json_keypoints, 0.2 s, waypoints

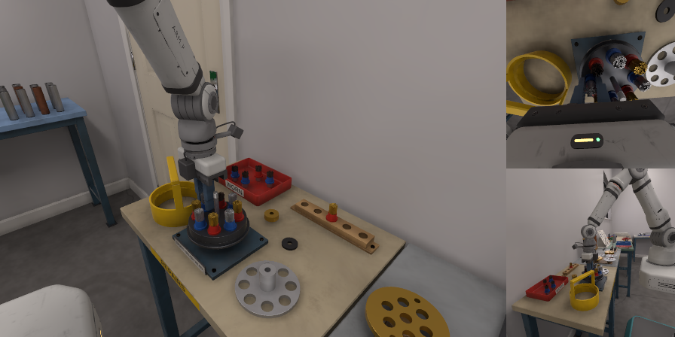R 414 298 885, 0 0 -100, 17 -99 0, 19. Base. Camera 227 -193 1243, 47 74 -47, 84 -54 -1
{"arm": {"points": [413.7, 298.2, 1005.2, 410.9, 317.1, 885.2, 417.2, 279.0, 885.2]}, "base": [0.0, 0.0, 0.000]}

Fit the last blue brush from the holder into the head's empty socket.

{"arm": {"points": [413.7, 298.1, 1005.0, 410.0, 323.0, 885.0, 418.3, 273.2, 885.0]}}
